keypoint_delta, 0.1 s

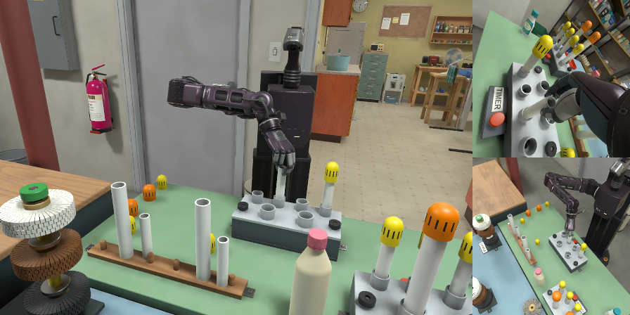R 147 370 840, 1 100 -2, 55 -2 -84, 18, tips 13 23 104, 20 54 105, 5 54 105, -9 36 47, -18 35 43. Base. Camera 1451, 1 37 93, 100 -3 0

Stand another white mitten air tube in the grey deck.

R499506500508500489492501513t502521493i498490497m501489495r500500500l501499500 B500500500
